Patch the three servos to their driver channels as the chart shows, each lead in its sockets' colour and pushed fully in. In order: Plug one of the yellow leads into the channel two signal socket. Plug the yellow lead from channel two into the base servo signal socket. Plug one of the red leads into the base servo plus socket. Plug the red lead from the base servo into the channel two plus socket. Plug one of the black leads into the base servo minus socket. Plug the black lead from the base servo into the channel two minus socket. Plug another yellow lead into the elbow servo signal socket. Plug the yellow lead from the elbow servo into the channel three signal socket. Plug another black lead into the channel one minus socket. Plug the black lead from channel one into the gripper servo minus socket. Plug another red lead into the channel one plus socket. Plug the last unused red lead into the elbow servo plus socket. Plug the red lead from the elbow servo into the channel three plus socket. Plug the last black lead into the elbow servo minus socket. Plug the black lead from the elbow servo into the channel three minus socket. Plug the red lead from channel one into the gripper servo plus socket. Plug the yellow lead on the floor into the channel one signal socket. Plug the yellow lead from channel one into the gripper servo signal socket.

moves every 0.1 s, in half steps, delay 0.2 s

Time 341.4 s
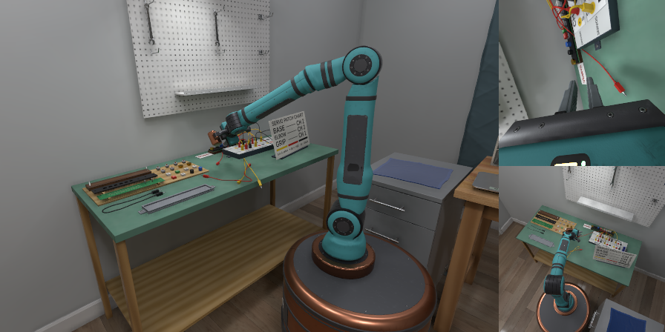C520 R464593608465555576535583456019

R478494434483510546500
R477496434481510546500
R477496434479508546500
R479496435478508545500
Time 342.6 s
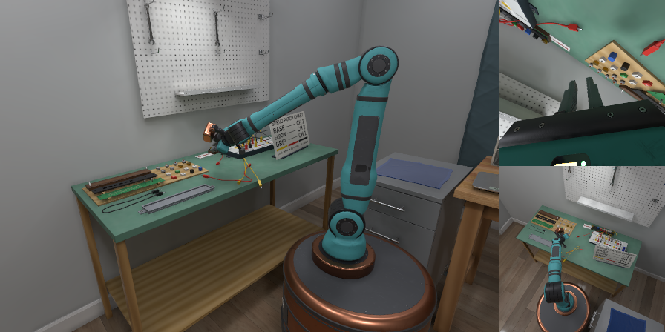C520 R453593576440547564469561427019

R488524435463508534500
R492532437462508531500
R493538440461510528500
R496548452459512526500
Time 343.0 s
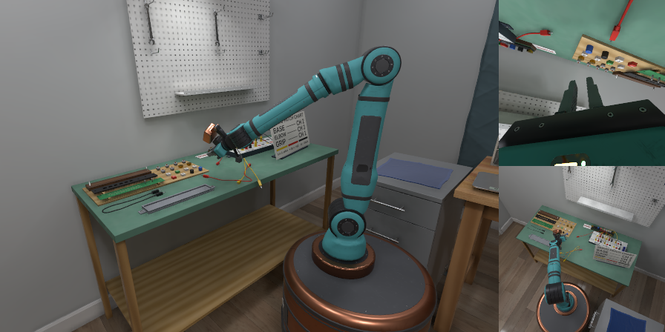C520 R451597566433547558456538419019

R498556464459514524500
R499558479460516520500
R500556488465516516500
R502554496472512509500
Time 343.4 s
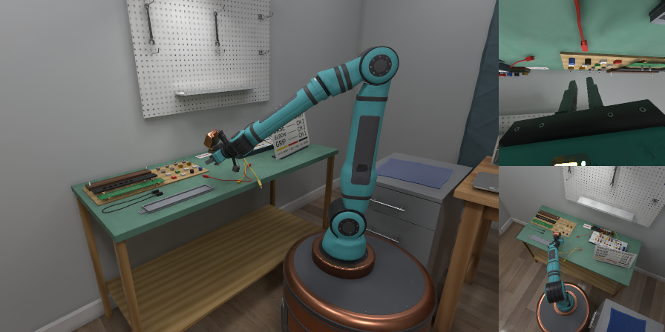C520 R450605559431550552447513417019

R502548499482508505500
R502536499490506500500
R502522499
hold
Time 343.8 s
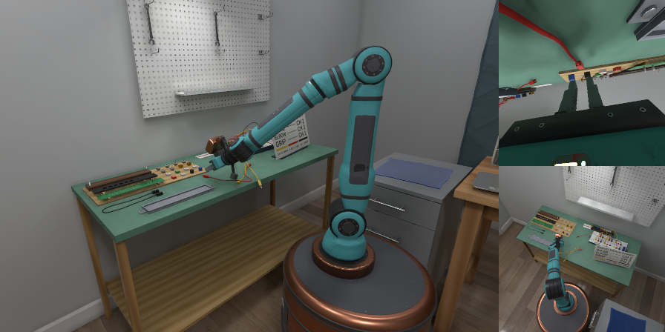C520 R450614559432554550441501419019

hold
hold
hold
R493512508498506501505
R485524514500510503500
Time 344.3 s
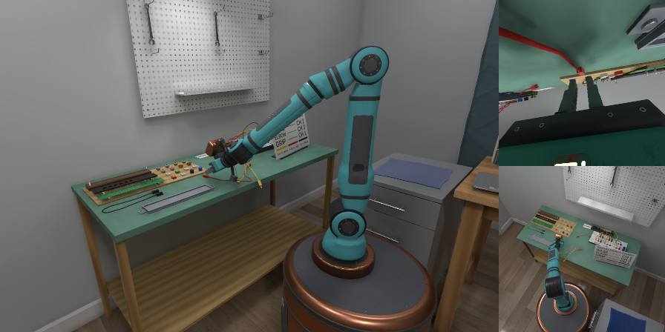C520 R450615559433555550441501419019

R480532516
R483528514501506502500
R489518509
R497506505500502500500
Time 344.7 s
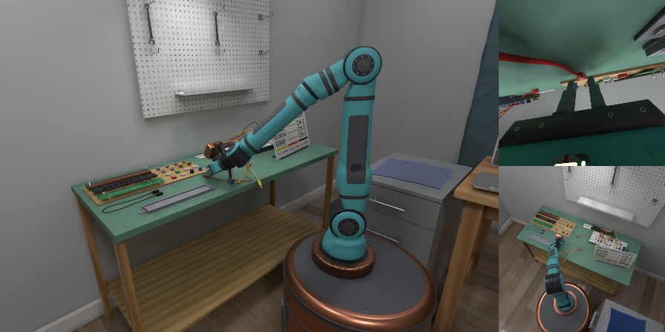C520 R447620561434554553437500422024

hold
hold
hold
R502498499500500500476
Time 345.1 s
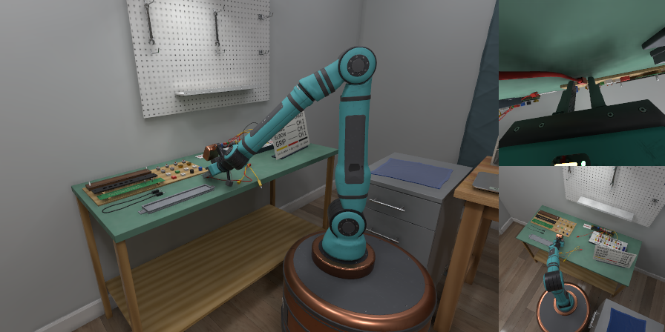C520 R446621562435554553437500423024

hold
hold
hold
hold
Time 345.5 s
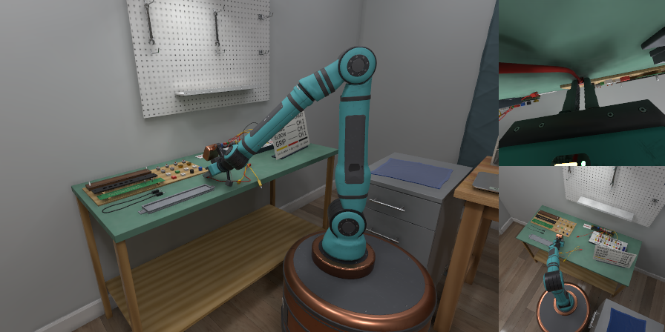C520 R446621561435554553437500423010

hold
R510478502501500504504
R519458507501502507500
R540430513502504511500
R558414519503506516500
R578402525504508520500
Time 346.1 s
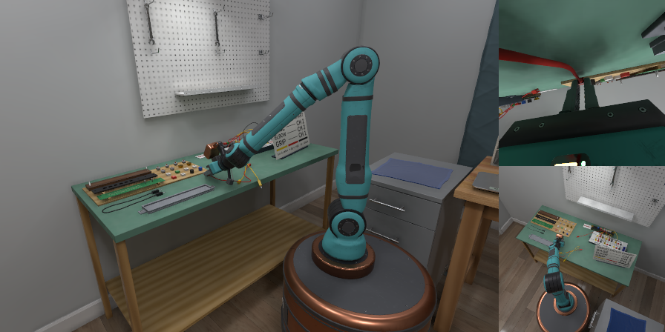C520 R448616562434552554436498423010

R590396530504510520500
R599394532506512522500
R602392534506514521500
R605394535508514523500
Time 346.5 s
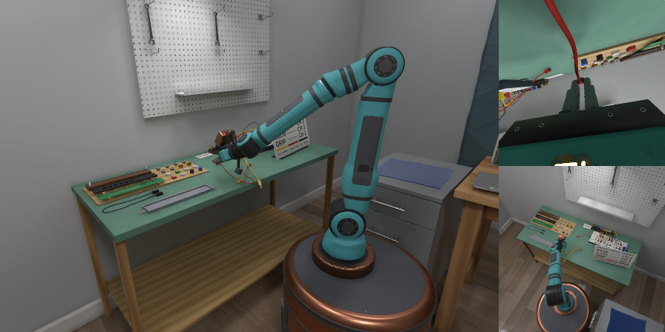C520 R461600567431544558433493426010

R604394535507516524500
R605392536507518524500
R603390534505522524500
R596384534503524527500
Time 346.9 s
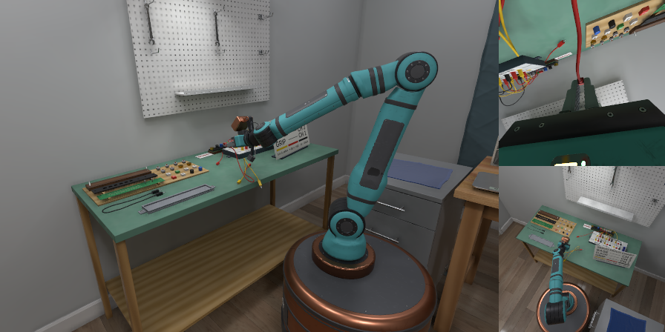C520 R478584572431532565429486431010

R587378531501526530500
R571370530499526530500
R558362527497526530500
R538358525493522530500
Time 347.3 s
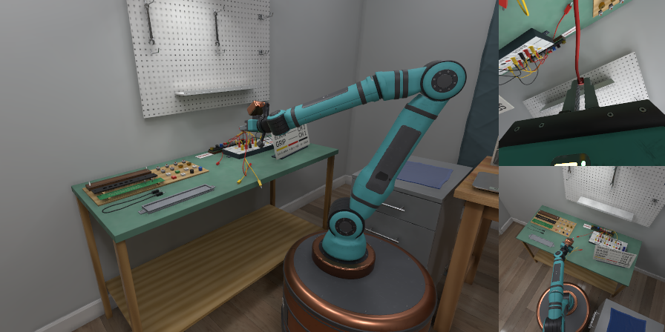C520 R492565578436522574423475441010

R521354522491520528500
R503354518487516527500
R486354515486512527500
R472356512485510526500
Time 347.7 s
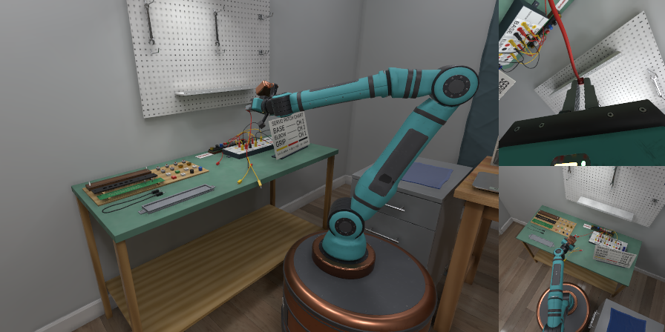C520 R497542582442516580422460452010

R465358510485508523500
R459360512481508522500
R457368514480506521500
R466404510486504515500
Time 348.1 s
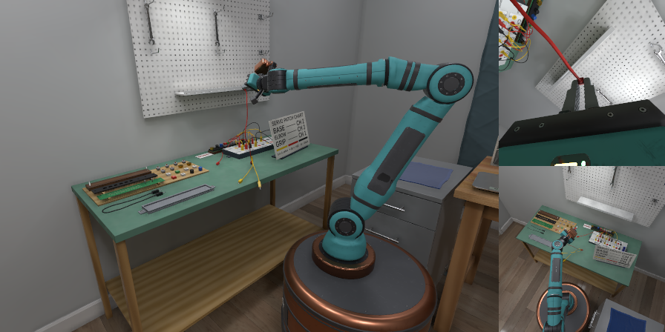C520 R492520584444517581426446460010

hold
hold
R501492498
hold
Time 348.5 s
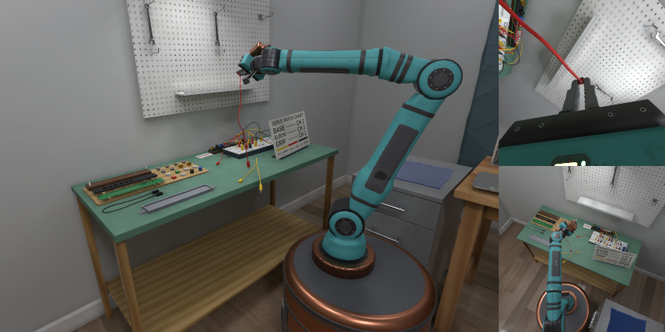C520 R487508585445518581429439465010

hold
hold
hold
hold
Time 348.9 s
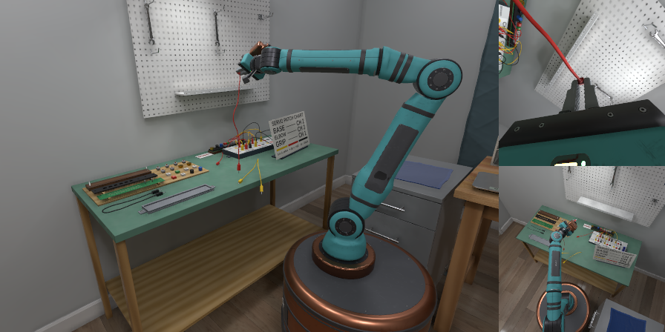C520 R487508585445518581429439465010

hold
hold
hold
hold
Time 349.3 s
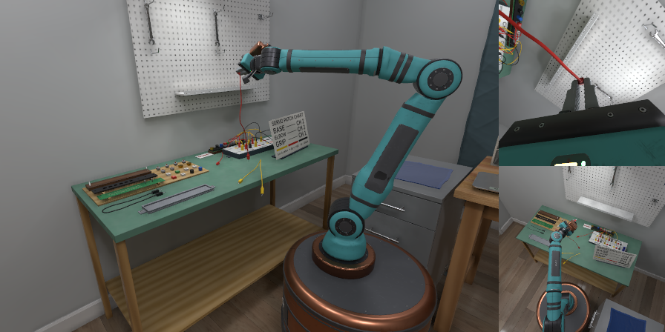C520 R487508585445518581429439465010

hold
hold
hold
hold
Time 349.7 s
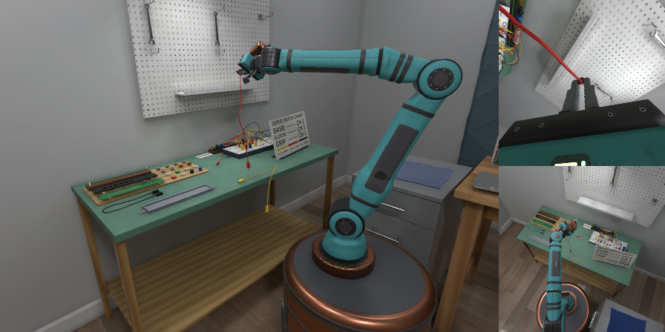C520 R487508585445518581429439465010

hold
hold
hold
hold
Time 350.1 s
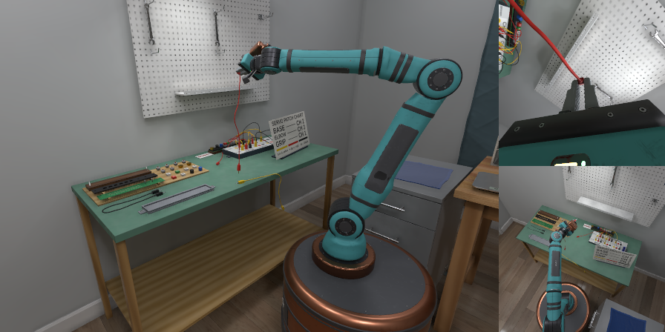C520 R487508585445518581429439465010

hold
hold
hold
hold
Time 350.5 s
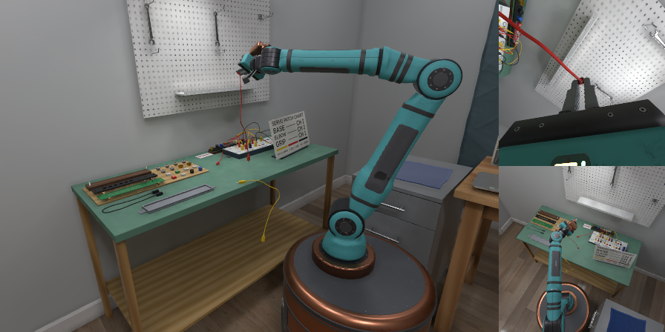C520 R487508585445518581429439465010

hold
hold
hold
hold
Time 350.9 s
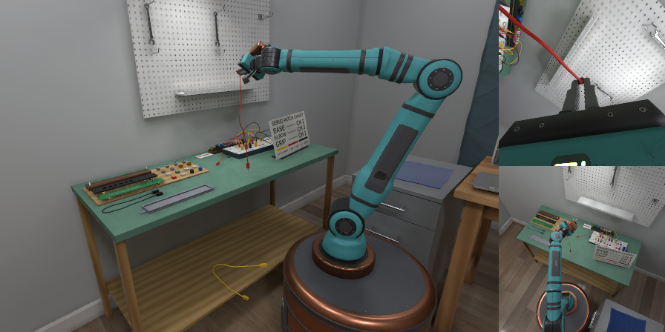C520 R487508585445518581429439465010

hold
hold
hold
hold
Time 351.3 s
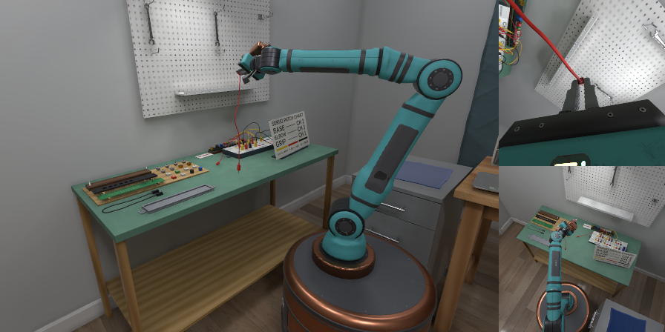C520 R487508585445518581429439465010

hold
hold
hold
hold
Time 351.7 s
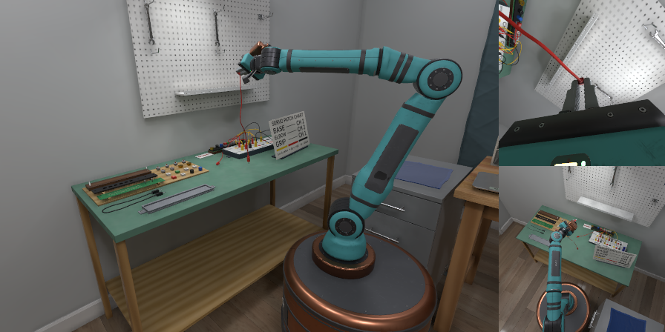C520 R487508585445518581429439465010

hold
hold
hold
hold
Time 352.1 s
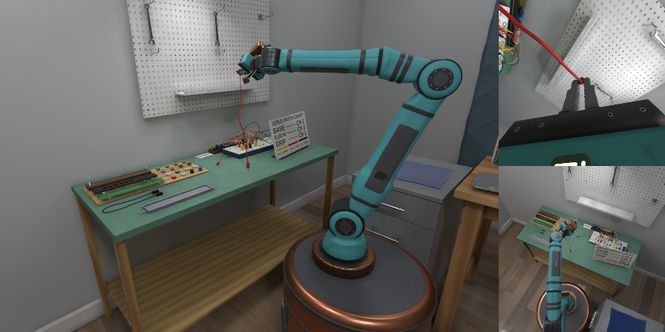C520 R487508585445518581429439465010

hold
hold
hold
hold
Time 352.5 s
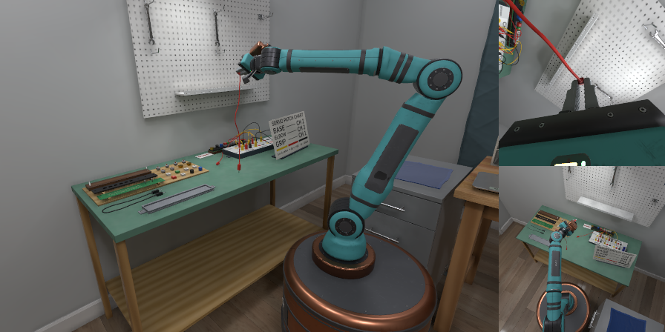C520 R487508585445518581429439465010

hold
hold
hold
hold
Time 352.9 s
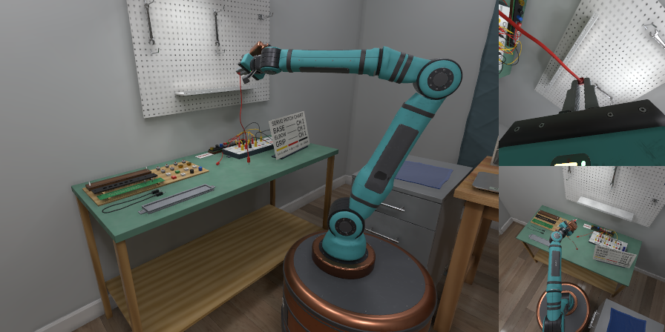C520 R487508585445518581429439465010

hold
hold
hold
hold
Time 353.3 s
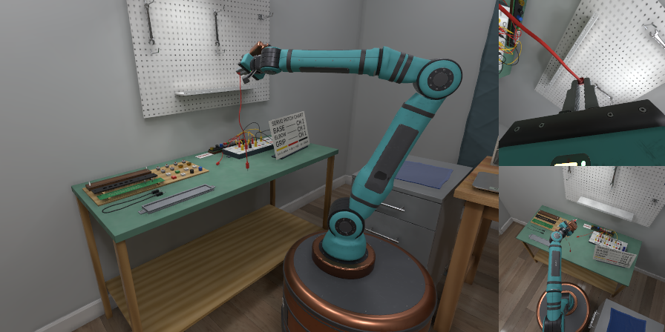C520 R487508585445518581429439465010

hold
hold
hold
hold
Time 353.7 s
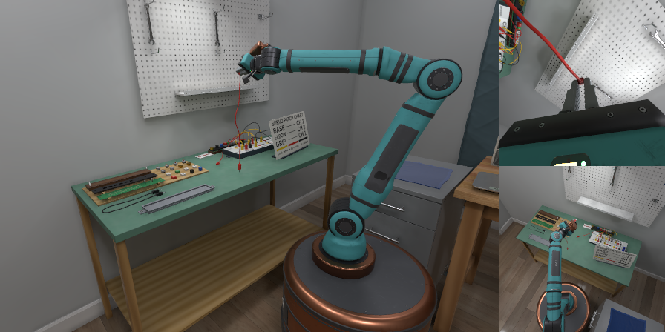C520 R487508585445518581429439465010

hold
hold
R500496509495504502500
R499496522488508501500
